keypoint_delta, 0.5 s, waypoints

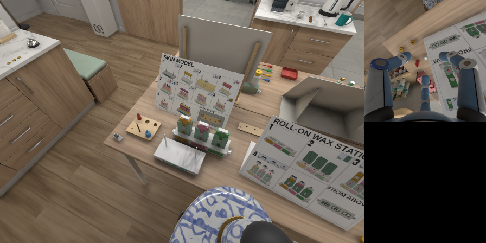R 620 536 32, 0 100 2, -11 -2 99, 66, tips 0 -41 147, 35 20 147, -36 21 146. Base. Camera 731, 0 81 58, 100 0 0

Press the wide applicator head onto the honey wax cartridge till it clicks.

R591581467505498490504502499t500500500i500500500m500501500 B500500500
